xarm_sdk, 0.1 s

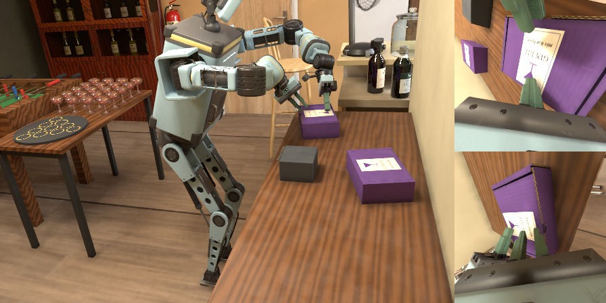R 461 -57 100, 60 15 -78, -76 -18 -62, 16. L 557 -17 83, 14 -64 -75, -18 73 -66, 0. Base. Camera 703 -1637 675, -32 85 -43, 95 31 -10
right.set_servo_cartesian([461.5, -57.4, 99.8, -141.4, 0.4, -76.2])
right.set_gripper_position(124)
left.set_servo_cartesian([557.2, -16.7, 82.7, -139.0, -0.5, -166.8])
left.set_gripper_position(0)
base.move(0.0, 0.0, 0.0)

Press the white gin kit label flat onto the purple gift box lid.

right.set_servo_cartesian([443.0, -68.5, 111.4, -148.7, 0.5, -76.3])
left.set_servo_cartesian([558.2, -16.1, 80.2, -139.2, -0.5, -166.7])
base.move(0.2, 0.0, 0.0)
